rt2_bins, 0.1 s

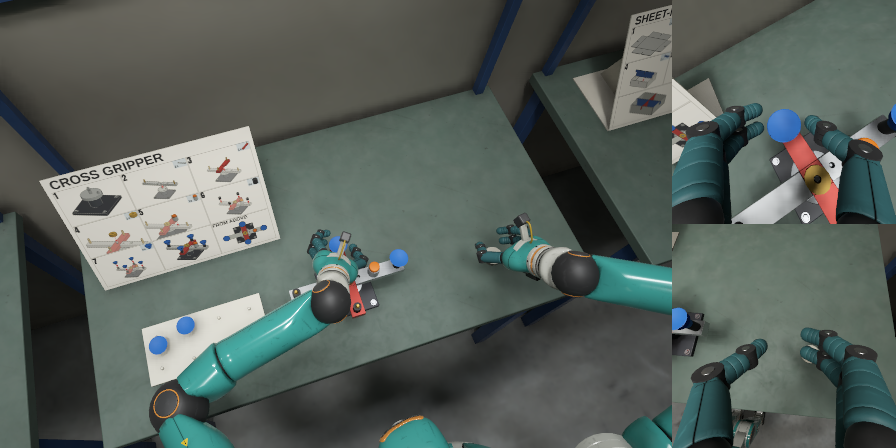R 466 -301 171, 62 8 -78, 13 -99 0, 36, tips 0 -27 146, 12 26 146, -12 26 147. L 571 -1 133, 67 -29 -68, -54 -82 -18, 46, tips 0 32 145, 12 -31 147, -12 -30 147. Base. Camera 198 133 1108, 39 -13 -91, -30 -95 1

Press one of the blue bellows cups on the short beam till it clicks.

0 128 128 128 128 128 128 181 128 128 128 128 128 128 128 128 128 128 128 128 128 128 128 162 128 128 128 128 128 128 128 128 128 128 128 128
